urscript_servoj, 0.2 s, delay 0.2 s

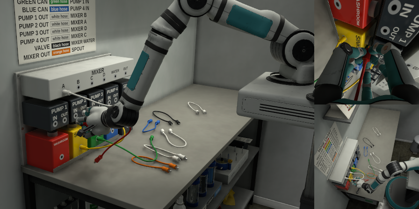R joints -35 61 96 65 -55 17, 709 232 177, 87 -29 -39, 9 -70 71, 10, tips 0 -14 143, 18 -4 145, 6 11 143, -7 10 142, -11 -6 142. Torso joints 878. Base. Camera -115 1213 641, 46 -84 -29, -87 -49 3
servoj([-0.6145, 1.0632, 1.6692, 1.1327, -0.9545, 0.2932])
rq_move(239)
set_thumb([0.000, -0.014, 0.143])
set_index([0.018, -0.004, 0.145])
set_middle([0.006, 0.011, 0.143])
set_ring([-0.007, 0.010, 0.142])
set_little([-0.011, -0.006, 0.142])
set_torso([0.878])
set_base([0.000, 0.000, 0.0000])

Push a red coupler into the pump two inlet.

servoj([-0.5930, 1.1453, 1.5699, 1.1597, -1.1122, 0.3757])
rq_move(242)
set_thumb([0.000, 0.005, 0.131])
set_index([-0.015, 0.004, 0.119])
set_middle([-0.009, -0.014, 0.120])
set_ring([0.009, -0.012, 0.122])
set_little([0.013, 0.006, 0.122])
set_base([0.000, 0.000, 0.0001])
